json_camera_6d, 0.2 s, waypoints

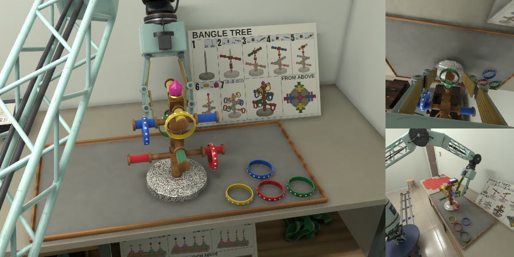R -64 -38 1260, 9 99 7, 98 -10 16, 86. Camera 1642, 1 -82 -57
{"arm": {"position": [-0.064, -0.038, 1.260], "rotation": [-0.168, -0.053, 0.984, 0.982, -0.098, 0.163], "gripper": 0.086}}

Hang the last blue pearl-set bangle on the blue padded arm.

{"arm": {"position": [-0.062, -0.066, 1.259], "rotation": [-0.168, -0.054, 0.984, 0.982, -0.099, 0.163], "gripper": 0.086}}
